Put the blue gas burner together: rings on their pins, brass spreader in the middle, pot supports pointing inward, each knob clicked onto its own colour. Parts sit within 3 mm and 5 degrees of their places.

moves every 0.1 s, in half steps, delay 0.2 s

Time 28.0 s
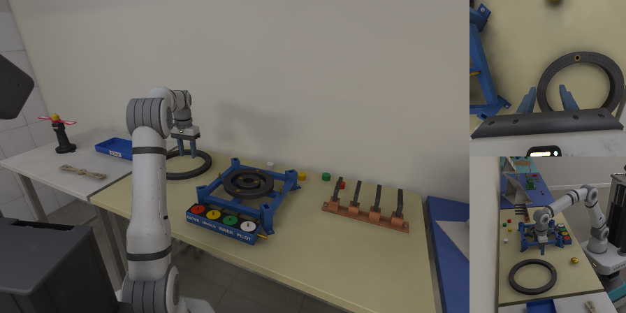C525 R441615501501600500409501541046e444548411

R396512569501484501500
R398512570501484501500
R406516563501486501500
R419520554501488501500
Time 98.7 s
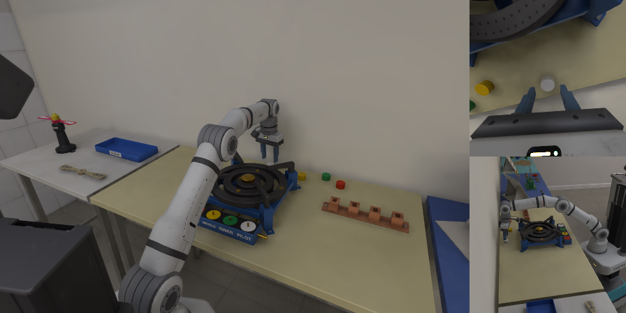C525 R533627510506600507424500565050e485570424

R503540500500500500469
R503534500
R500522500
R499510499
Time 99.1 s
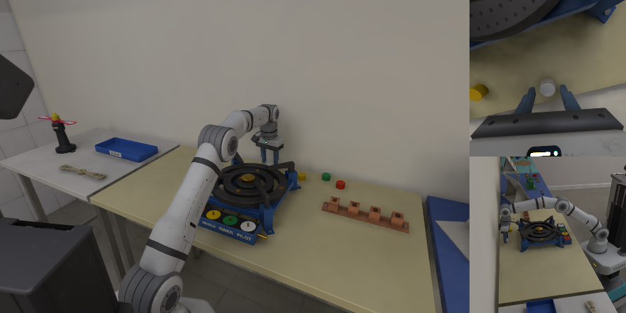C525 R534635510506600506424500565047e486571425

hold
R500500500
hold
hold
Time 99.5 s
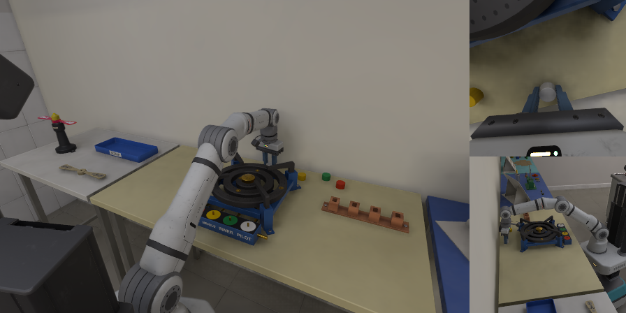C525 R533637510506600506424500565031e486571425

R500486500
R500466500
R500436497
R497410494
R497390484500498500500
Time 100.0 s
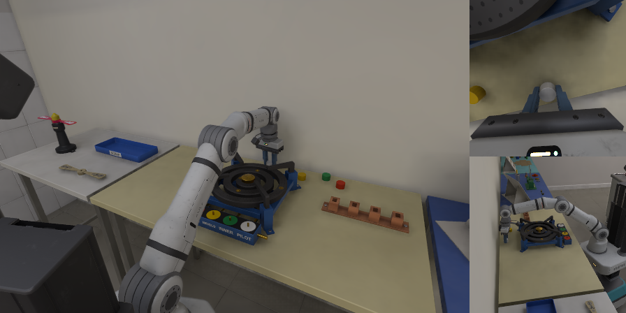C525 R533632510506600506424500565031e485570425

R492384470500496500500
R485404441500494500500
R476430414500492500500
R469460391500490500500
